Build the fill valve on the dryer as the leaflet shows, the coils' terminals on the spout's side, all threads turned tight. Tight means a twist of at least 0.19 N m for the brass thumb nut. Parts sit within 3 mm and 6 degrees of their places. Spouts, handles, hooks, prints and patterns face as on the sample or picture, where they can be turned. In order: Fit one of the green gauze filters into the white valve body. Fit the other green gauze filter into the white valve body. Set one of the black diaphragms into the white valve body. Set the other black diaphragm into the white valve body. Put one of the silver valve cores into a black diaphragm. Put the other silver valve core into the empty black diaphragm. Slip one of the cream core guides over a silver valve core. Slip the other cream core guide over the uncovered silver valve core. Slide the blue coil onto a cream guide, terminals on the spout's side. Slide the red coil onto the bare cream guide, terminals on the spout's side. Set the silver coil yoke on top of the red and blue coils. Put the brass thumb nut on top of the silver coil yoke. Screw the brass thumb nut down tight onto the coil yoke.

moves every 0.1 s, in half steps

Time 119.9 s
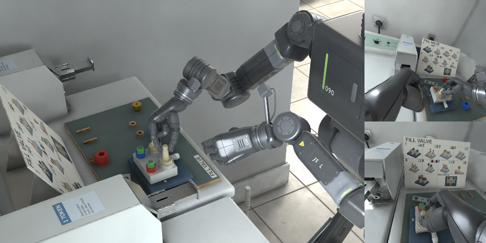C536 R481755571503586449400501497004t516533624i516560625m507545563r490542556l478541551e532763652 L512731545457558569585500553006t515469624i515437626m506457574r490460566l479461559e599726464

Rt500499500i500501500
R502498500t500498500i500501500
Rt500498500i500502499
Rt500498500i499503500
R502496500t500498500
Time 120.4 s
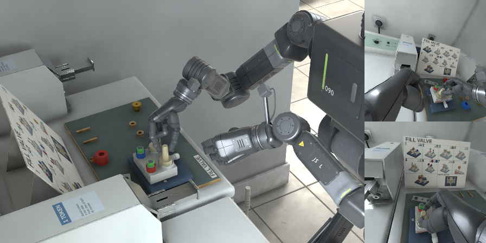C536 R481755571503586449400502497009t515530625i515563625m507545563r490542556l478541551e532763652 L511731545457558569585500553006t515469624i515437626m506457574r490460566l479461559e599726464

Rm500500502r500498503l500498502
Rm500499507r500498506l500498505
R502490500t500496500i500504500m500499505r500500505l501498505
R502476500t500491500i500510500m500497505r500500503
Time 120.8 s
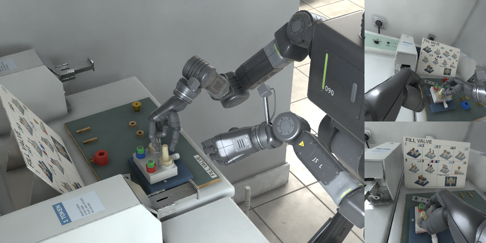C536 R481754571503586449400501497012t515527625i515566626m507544568r490541561l479539556e531763651 L512731545457558569585500553006t515469624i515437626m506457574r490460566l479461559e599726464

R503456503498498500500t500489500i500511500m500498504r500500502
R502438509494498501500r500500502l500500502
R497440530490498500500m499502504r500500502
R493456560486498499500r500500502l500500502
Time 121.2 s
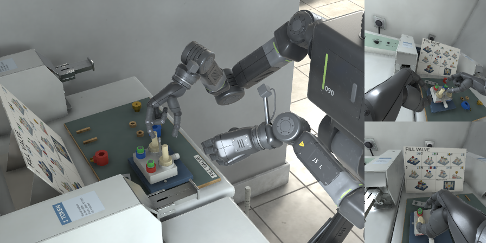C536 R480744574504583445400501495026t515518625i515576626m506543573r490541564l479539558e528760651 L511731545457557570585500553006t515469624i515437626m506457574r490460566l479461559e599726464

R490490584486496499500r500500502l500500502
R489522594484496500500r500500502
R489546596484496500500
R489554594484496498500
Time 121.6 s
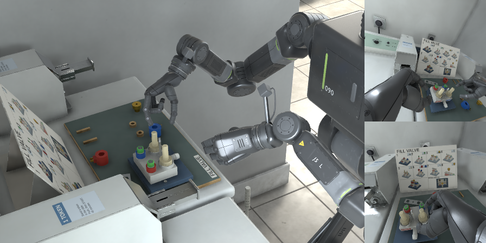C536 R478749593506577436400501492027t515518625i515576626m506544574r490541566l478539559e539763666 L512731545457558569585500553006t515469624i515437626m506457574r490460566l479461559e599726464

R488554592486496499500
R488554592486498499500
R488556592485498501500
R488556592484498500500
